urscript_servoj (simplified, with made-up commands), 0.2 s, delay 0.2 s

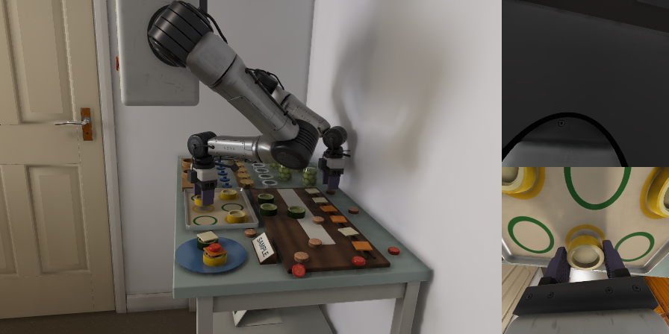R joints 52 -3 -122 113 -137 84 -63, 131 70 42, 0 0 -100, 24 -97 0, 54. L joints 67 17 -103 55 -98 62 -144, 606 141 39, 0 -1 -100, -11 -99 1, 46. Torso joints 600. Base. Camera -38 -1059 495, 26 92 -29, 96 -26 4
right: servoj([0.8990, -0.0536, -2.1265, 1.9767, -2.3862, 1.4675, -1.1050])
right: rq_move(108)
left: servoj([1.1740, 0.2906, -1.7988, 0.9582, -1.7023, 1.0780, -2.5062])
left: rq_move(131)
set_torso([0.600])
set_base([0.000, 0.000, 0.0000])

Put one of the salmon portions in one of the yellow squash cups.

right: servoj([0.8802, -0.0524, -2.1488, 1.9302, -2.4079, 1.4305, -1.1208])
right: rq_move(109)
left: servoj([1.1423, 0.2594, -1.7993, 0.8879, -1.7024, 1.0550, -2.5385])
left: rq_move(150)
